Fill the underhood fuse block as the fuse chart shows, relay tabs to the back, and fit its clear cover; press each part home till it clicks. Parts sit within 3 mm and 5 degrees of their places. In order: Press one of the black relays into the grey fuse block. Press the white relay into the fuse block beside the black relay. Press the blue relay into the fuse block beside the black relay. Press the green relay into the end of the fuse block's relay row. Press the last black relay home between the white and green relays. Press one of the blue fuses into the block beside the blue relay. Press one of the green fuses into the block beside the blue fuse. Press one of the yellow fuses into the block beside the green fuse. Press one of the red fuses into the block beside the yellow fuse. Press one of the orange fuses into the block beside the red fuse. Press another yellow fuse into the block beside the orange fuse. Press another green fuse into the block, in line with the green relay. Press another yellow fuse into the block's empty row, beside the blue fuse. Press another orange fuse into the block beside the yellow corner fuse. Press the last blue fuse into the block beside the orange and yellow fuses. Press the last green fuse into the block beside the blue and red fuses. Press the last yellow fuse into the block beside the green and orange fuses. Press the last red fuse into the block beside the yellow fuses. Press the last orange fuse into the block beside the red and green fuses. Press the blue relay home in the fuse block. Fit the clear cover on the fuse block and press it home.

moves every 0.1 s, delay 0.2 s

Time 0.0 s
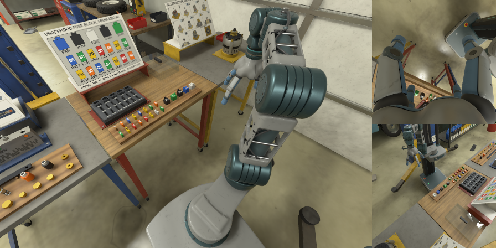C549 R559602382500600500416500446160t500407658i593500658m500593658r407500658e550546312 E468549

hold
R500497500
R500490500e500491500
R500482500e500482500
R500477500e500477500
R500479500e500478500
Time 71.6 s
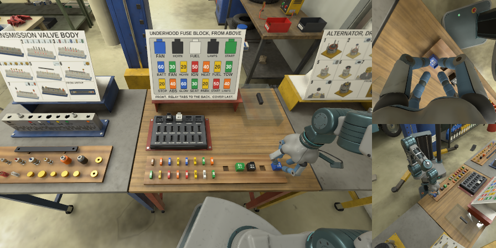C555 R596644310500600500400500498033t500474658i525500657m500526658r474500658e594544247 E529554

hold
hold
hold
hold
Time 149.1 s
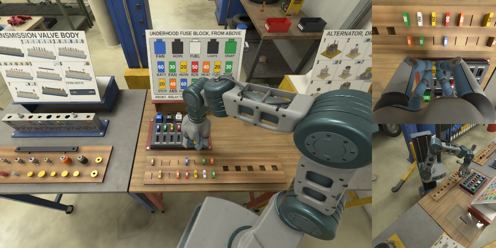C555 R510639332500600500428500569012t500484656i516500656m500515656r484500656e561550286 E529554

R498505537
R498506522
R499505509
R500503502
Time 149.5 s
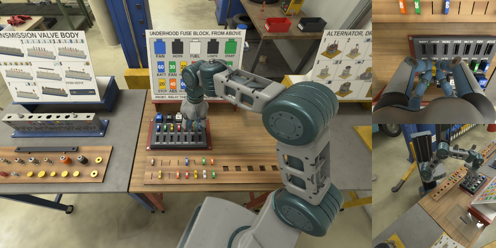C555 R509640352500600499428501570012t500484656i516500656m500515656r484500656e554557299 E529554

hold
hold
hold
R500506498500499500500
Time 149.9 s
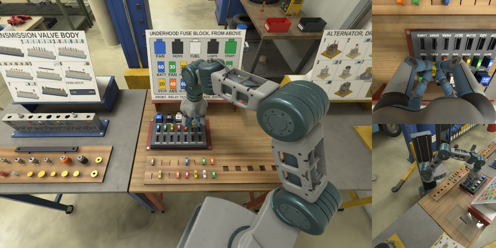C555 R509642354500600500428500570012t500484656i516500656m500515656r484500656e553558300 E529554

R500512497
R500514498
R500513499
R500513499
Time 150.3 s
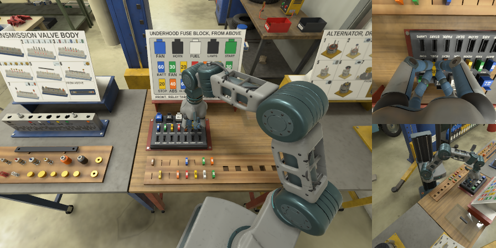C555 R509645354500600500428500569012t500484656i516500656m500515656r484500656e553558300 E529554

R500512500
R501512500
R501513500
R501514499i481500489m500481489
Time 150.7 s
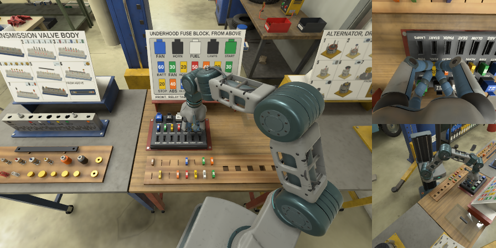C555 R509649354500600500428500569012t500484656i515500656m500515656r484500656e552559301 E529554

hold
hold
R501506500t500508496i486500493m500486493r514500493
R501501500t500503499i495500498m500495498r505500498
R501500500t500499500i501500500m500501500r499500500
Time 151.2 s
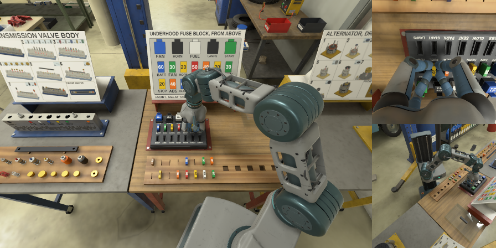C555 R509650354499600500428499569012t500484656i515500656m500515656r484500656e552560302 E529554

R500498499t500497500i503500500m500503500r497500500
R500492499t500495500i504500500m500505500r495500500
R501486499t500491500i509500500m500510500r491500500
R502481497t500492501i509500501m500509501r491500501
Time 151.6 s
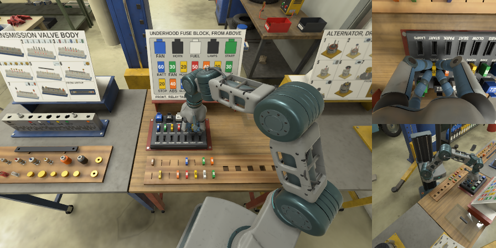C555 R509649353500600500428500569018t500481656i518500657m500518656r481500656e553559301 E529554

R503480490t500499501i503500501m500502501r498500501
R506486476t500502501r502500501
R511494463
R514498454m500499500
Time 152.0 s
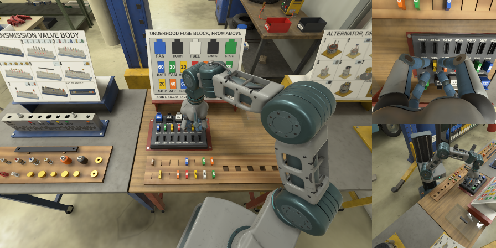C555 R510641350500600500428500569032t500475657i525500657m500525657r474500657e555557298 E529554

R514500451
R514503451
R513507453
R511512461499501500500
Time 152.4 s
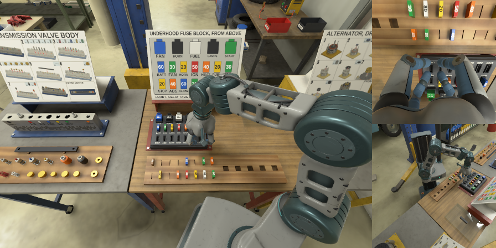C555 R515641331500600501428499569029t500476657i524500657m500524657r476500657e563551286 E529554

R509517471
R505517483
R502514492
R501509498
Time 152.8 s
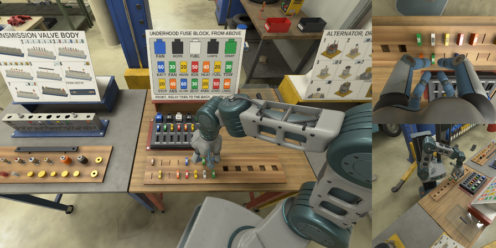C555 R520647316500600501428499570029t500476657i524500657m500524657r476500657e569548276 E529554

hold
R500501500
hold
hold
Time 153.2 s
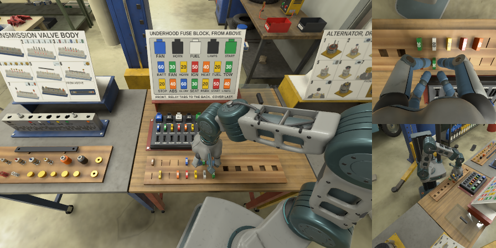C555 R520650315500600500428500570029t500476657i524500657m500524657r476500657e568548276 E529554

hold
R500506500
R500512501
R500515501
R500513500
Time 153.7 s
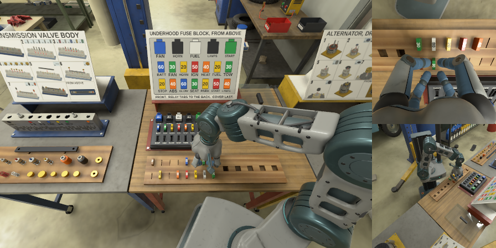C555 R520651315500600500428500570029t500476657i524500657m500524657r476500657e568548276 E529554

R500507500
hold
R500500500
Rt500505500i495500500m500495500r505500500
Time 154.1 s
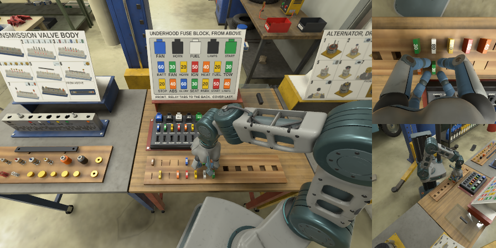C555 R520656315500600500428500570029t500476657i524500657m500524657r476500657e566549278 E529554

hold
Rt500505500i495500500m500495500r505500500
Rt500504500i495500500m500495500r505500500
Rt500505498i492500497m500493497r508500497
Rt500510495i485500492m500485492r515500492
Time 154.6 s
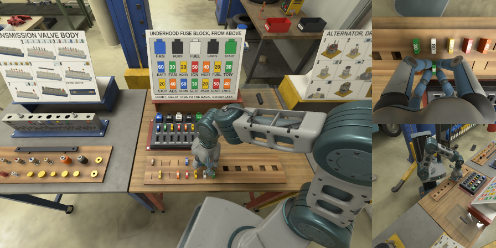C555 R520656315500600500428500570019t500481657i520500658m500519657r481500658e566549278 E529554

R500499500t500513493i480500488m500480488r520500488
R500493500
R500485501t500511494r519500489
R500475503
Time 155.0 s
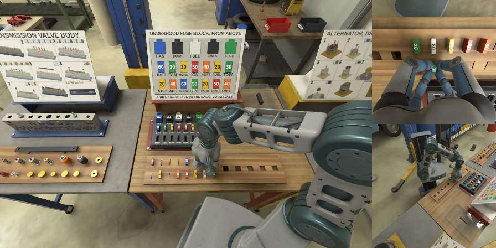C555 R520656315500600500428500570013t500484656i516500656m500516656r484500656e566549278 E529554

R499468507
R499471516
R498478527
R497487539
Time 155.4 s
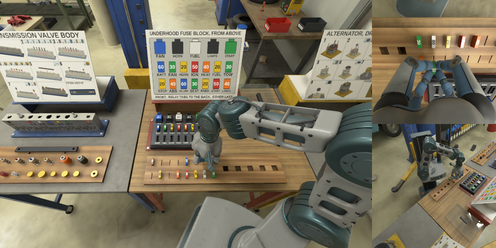C555 R520646317500600500428500570012t500485656i516500656m500516656r484500656e569547276 E529554

R496493547
R496498553e484514532
R497500554e483517534
R498503547
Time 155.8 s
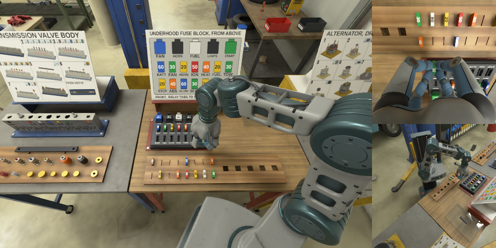C555 R518639332500600500428500570012t500485656i516500656m500516656r484500656e566549283 E529554

R497505538
R498506523
R499505510
R500503502
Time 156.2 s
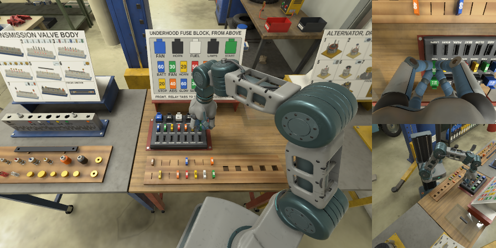C555 R517640351500600499428501570012t500485656i516500656m500516656r484500656e559555297 E529554

hold
hold
hold
R500506500
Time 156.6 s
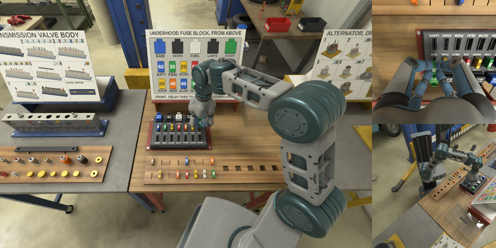C555 R517641354500600500428500570012t500485656i516500656m500516656r484500656e558556298 E529554

R501512500
R501514500
R500512500
R500512500
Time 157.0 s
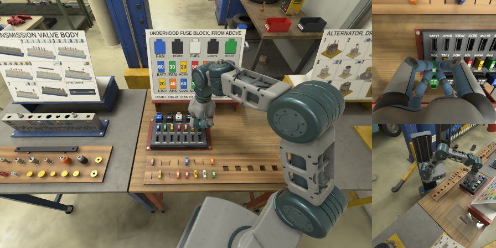C555 R517644354500600500428500570012t500485656i516500656m500516656r484500656e558557299 E529554

R500512500
R501513500
R501514499
R500513500
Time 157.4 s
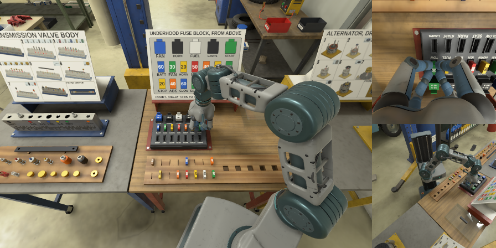C555 R517648355500600500428500570012t500485656i516500656m500516656r485500656e557558300 E529554

R501511499499500500500
hold
hold
R501506500t500508496i486500493m500486493r514500493
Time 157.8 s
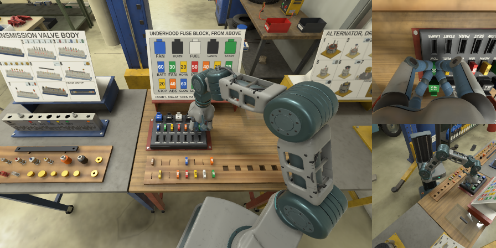C555 R517649355499600501428499570012t500485656i516500656m500516656r485500656e557558301 E529554

R501501499t500503499i495500498m500495498r505500498
R500500499t500499500i501500500m500501500r499500500
R500498499t500497500i503500500m500503500r497500500
R500492500t500495500i505500500m500505500r495500500
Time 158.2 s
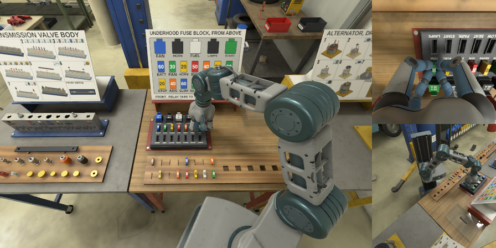C555 R517649354499600500428500570014t500484656i516500656m500516656r484500656e557558300 E529554

R500485499t500491500i509500500m500509500r491500500
R497480495t500491501i509500501m500509501r491500501
R492480490t500498501i502500501m500502501r498500501
R482487478
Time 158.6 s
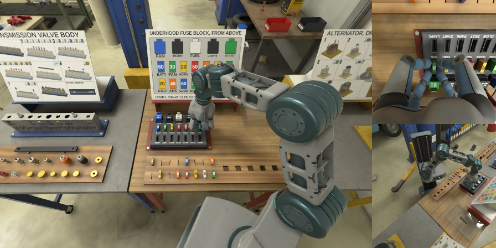C555 R517645354499600500428500570029t500476656i524500656m500524656r477500657e558557299 E529554

R473495466r502500500
R467500459500500499500
R466500458
R466500457
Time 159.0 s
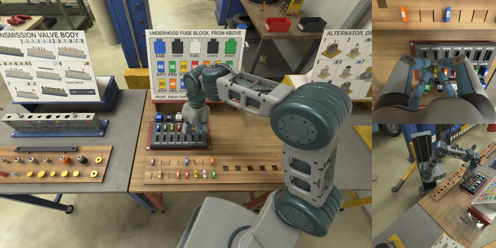C555 R508640343500600500428500570029t500476657i524500657m500524657r476500657e557554294 E529554

R466500457
R466500457e488501488
R466501457
R467504457
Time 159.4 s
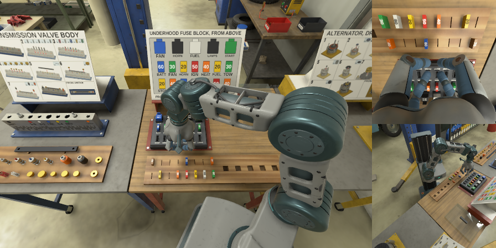C555 R494640325500600500428500570029t500476657i524500657m500524657r476500657e552552288 E529554

R468507459
R472511465
R478514472
R486516483
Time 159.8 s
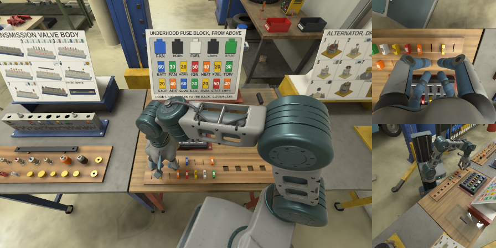C555 R481642307500600500428500570029t500476657i524500657m500524657r476500657e545553284 E529554

R493514491
R498510497
R499505499
hold
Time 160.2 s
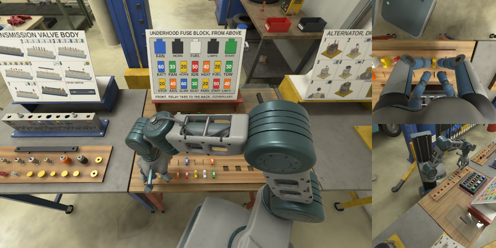C555 R475648301500600500428500570029t500476657i524500657m500524657r476500657e539554283 E529554

hold
hold
R501507500500499500500
R500513500
R500515500
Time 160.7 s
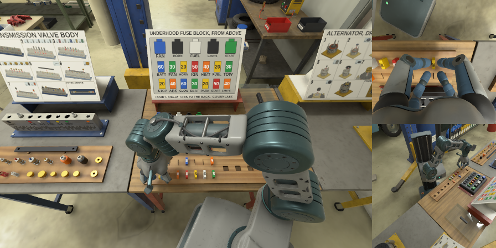C555 R475649301500600500428500570029t500476657i524500657m500524657r476500657e539555283 E529554

R500513500
hold
hold
R500500500
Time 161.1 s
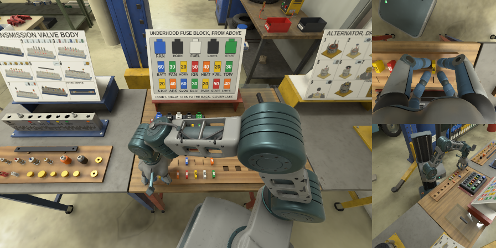C555 R475655301500600500428500569029t500476657i524500657m500524657r476500657e537556283 E529554

Rt500504500i496500500m500496500r505500500
hold
Rt500504500i496500500m500496500r505500500
Rt500504500i496500500m500496500r505500500
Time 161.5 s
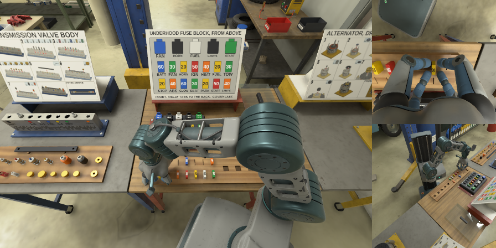C555 R475656301500600500428500569025t500478657i522500657m500522657r478500657e536556284 E529554

Rt500504500i496500500m500496500
Rt500502499i496500498m500496498r505500498
Rt500507496i488500493m500488493r513500493
Rt500512493i480500489m500480489r520500488
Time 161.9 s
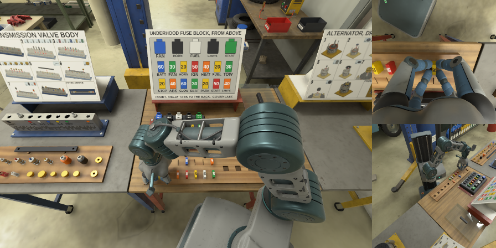C555 R475656301500600500428500569018t500482658i519500658m500519658r482500658e536556284 E529554

R500496500t500512493i481500489m500481489r520500488
R500489500
R500479501
R500470504t500510495
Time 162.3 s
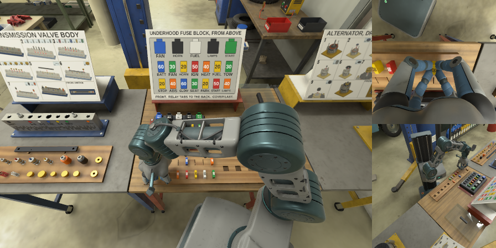C555 R475654301500600500428500569013t500484655i516500656m500516656r485500656e537556283 E529554

R498468512
R497474523
R495482536
R493490547
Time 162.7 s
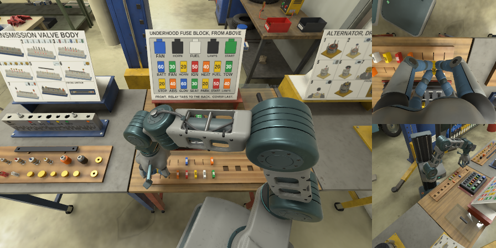C555 R474643304500600500428500569013t500484656i516500655m500516656r485500656e540554284 E529554

R492496553
R492499555e483515526
R493501551501501500500e484516524
R495504543e485517522
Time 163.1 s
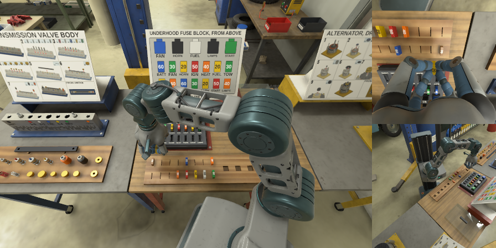C555 R472639324500600499428501569013t500484656i516500655m500516656r485500656e535556292 E529554

R496506530e490511515
R498507516
R499505505
hold
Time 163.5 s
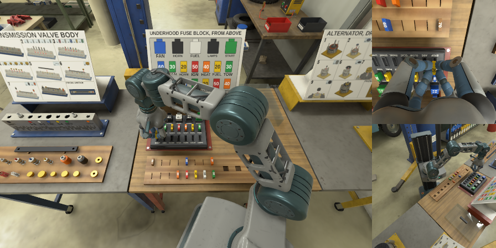C555 R469640340500600500428501570013t500484656i516500655m500516656r485500656e529563301 E529554

Ri483500491
hold
hold
R500506500501501500500
R500511500502503500500
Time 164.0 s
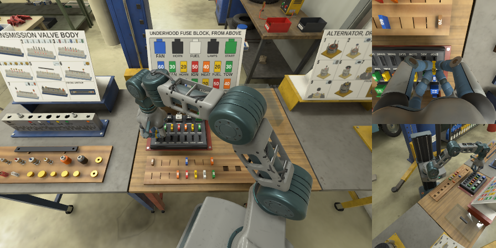C555 R469641341500600500428500570013t500484656i516500656m500516656r485500656e529563302 E529554

R500514499
R500513499
R501512500
R501512500
